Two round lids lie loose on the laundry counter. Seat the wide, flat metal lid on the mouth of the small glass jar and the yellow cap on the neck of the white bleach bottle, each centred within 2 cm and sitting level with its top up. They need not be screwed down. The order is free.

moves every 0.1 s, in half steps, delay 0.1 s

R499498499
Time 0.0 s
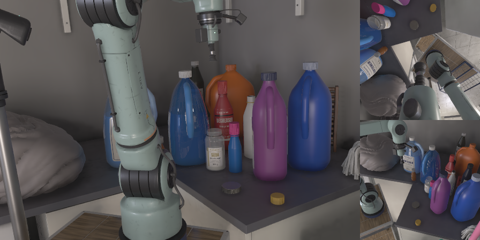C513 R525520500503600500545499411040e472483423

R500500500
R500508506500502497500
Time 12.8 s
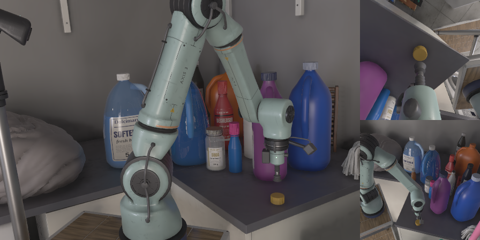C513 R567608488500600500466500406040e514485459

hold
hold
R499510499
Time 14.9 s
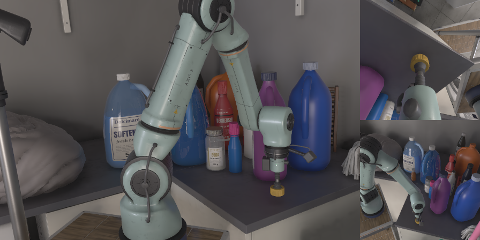C513 R567612488500600500466500406000e518486459

R497468500
R500482500
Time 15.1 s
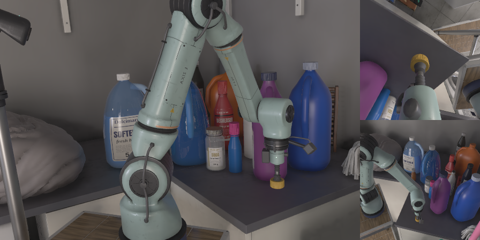C513 R567606488500600500466500406000e514485458

hold
hold
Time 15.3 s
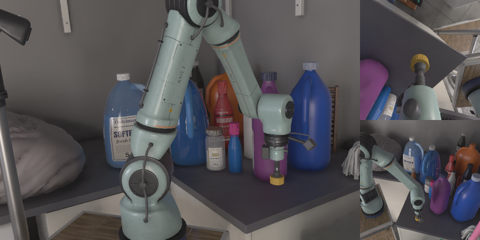C513 R567604488500600500466500406000e512484457

hold
hold
R492486506501500496500
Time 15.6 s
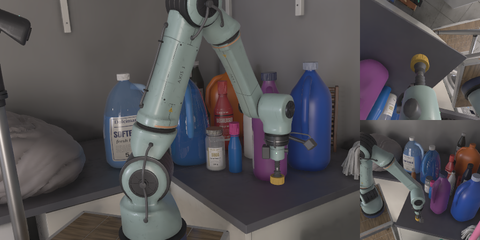C513 R567604488500600500466500406000e512484457

R482472516504500490500
R472458528508500485500
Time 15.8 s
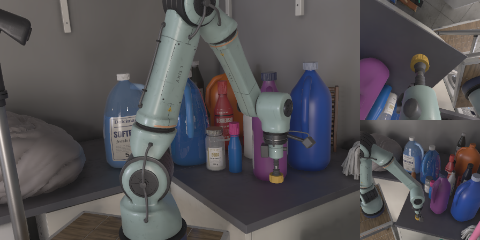C513 R566602490502600501466502406000e510483458

R465446539512500481500
R457436547513500480500
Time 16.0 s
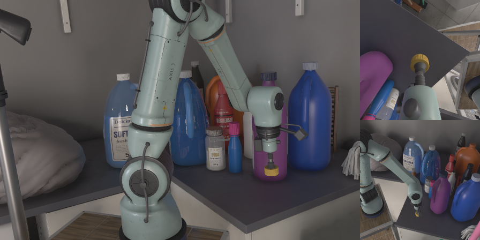C513 R562597493509600504466507406000e503481459

R453430557516498479500
R451430563520498481500
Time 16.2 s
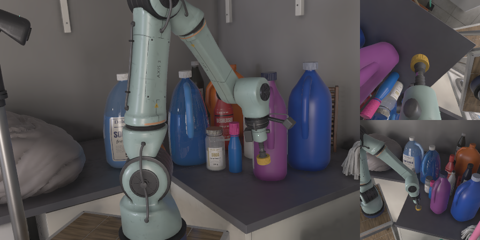C513 R557590499517598510467515407000e491479460

R451432566520500483500
R454434569519500488500
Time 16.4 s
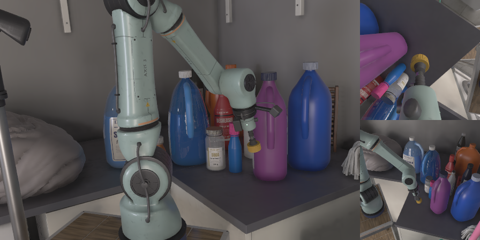C513 R552582506524595518469525408000e478478461

R460436571519498491500
R464434573520496493500
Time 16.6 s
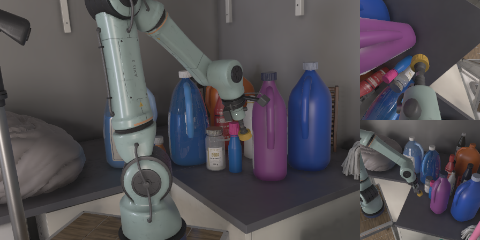C513 R547575514528593524471532410000e468479460

R470432575520496496500
R481430575516498501500e480504498
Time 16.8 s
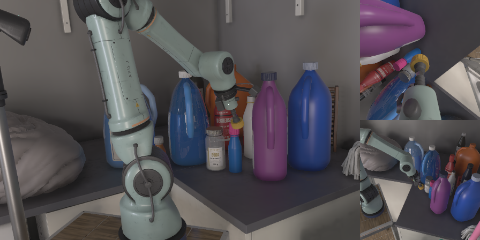C513 R543568522530590532473540412000e462480459

R491430575510498504500
R505432578503498506500
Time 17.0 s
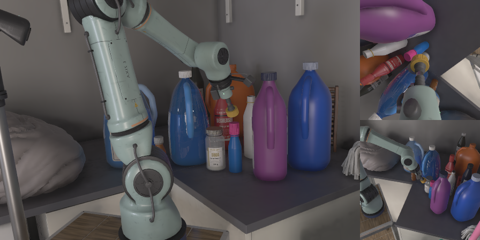C513 R541560531529588536473544414000e459480458

R518438581496500507500
R531446585491500510500
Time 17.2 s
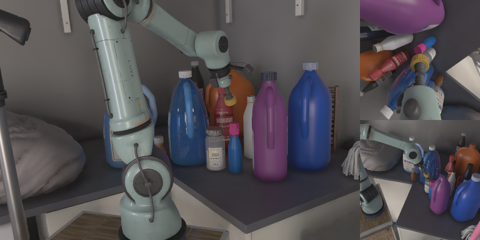C513 R542552540527589536473543414000e462480459

R541456586488498513500
R548466587485498513500
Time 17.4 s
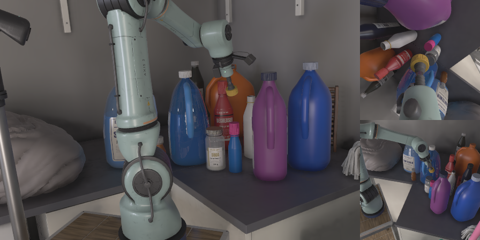C513 R545547550523592532471538412000e474479461

R550474588484500512500
R554482589482500514500
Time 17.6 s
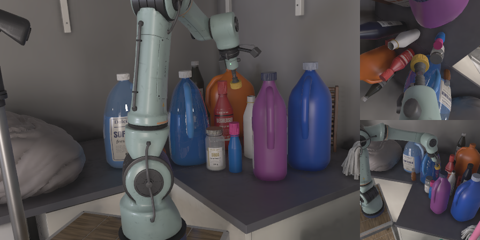C513 R551543559518595526470530410000e492480464

R557490589481500515500
R558502588478500515500
